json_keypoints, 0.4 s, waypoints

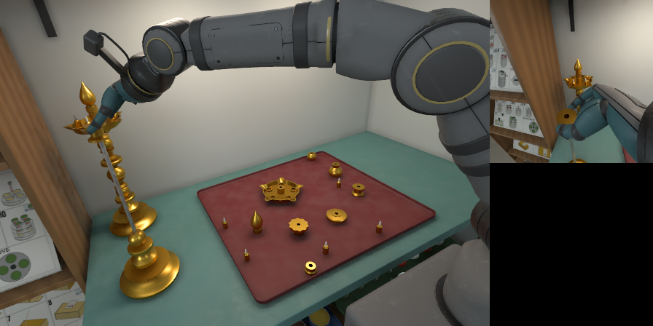R 497 478 1245, 8 76 -64, 99 -11 -1, 19, tips 13 17 104, 13 59 106, 6 38 53. Base. Camera -24 417 1378, 82 -33 -47, -42 -90 -10
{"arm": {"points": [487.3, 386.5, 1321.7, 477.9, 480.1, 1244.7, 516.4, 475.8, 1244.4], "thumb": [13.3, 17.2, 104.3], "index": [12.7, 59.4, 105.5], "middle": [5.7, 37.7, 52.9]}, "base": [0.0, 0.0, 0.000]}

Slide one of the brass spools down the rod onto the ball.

{"arm": {"points": [488.2, 386.2, 1315.0, 486.3, 479.0, 1238.0, 509.7, 476.3, 1237.8], "thumb": [14.7, 29.0, 102.6], "index": [14.3, 48.2, 103.3], "middle": [5.7, 37.2, 53.2]}, "base": [0.2, 0.0, 0.000]}
